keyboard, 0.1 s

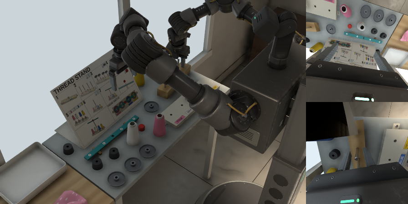R 128 1204 1598, 7 98 16, 91 0 -41, 36. L -116 989 1205, 0 100 0, -63 0 -78, 110. Camera 1309, 0 68 74, 100 0 0

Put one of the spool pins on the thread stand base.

R> d1 s1 e1 x36
